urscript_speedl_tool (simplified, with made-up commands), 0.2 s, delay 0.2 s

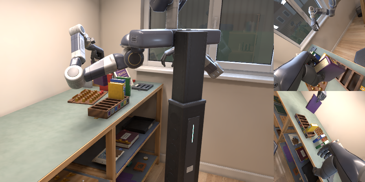R 234 326 1831, -8 99 12, -99 -7 -10, 42, tips 15 18 124, 21 75 125, 4 75 125, -12 76 122, -28 78 109. L -229 274 1526, 2 99 13, -72 10 -69, 14, tips 16 -26 124, 17 -67 126, 7 -45 63, -10 -43 56, -22 -42 51. Base. Camera 590, 0 28 96, 100 -2 0

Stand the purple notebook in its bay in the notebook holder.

right: speedl(in_tool([-0.001, -0.002, 0.001, 0.00, 0.00, 0.00]), a=5)
right: rq_move(143)
right: set_thumb([0.000, 0.000, 0.000])
right: set_index([0.000, 0.000, 0.000])
right: set_middle([0.000, 0.000, 0.000])
right: set_ring([0.000, 0.000, 0.000])
right: set_little([0.000, 0.000, 0.000])
left: speedl(in_tool([0.000, -0.003, 0.000, 0.00, 0.00, 0.00]), a=5)
left: rq_move(255)
left: set_thumb([0.000, 0.000, 0.000])
left: set_index([0.000, 0.000, 0.000])
left: set_middle([0.000, 0.000, 0.000])
left: set_ring([0.000, 0.000, 0.000])
left: set_little([0.000, 0.000, 0.000])
set_base([0.110, -0.158, 0.57])
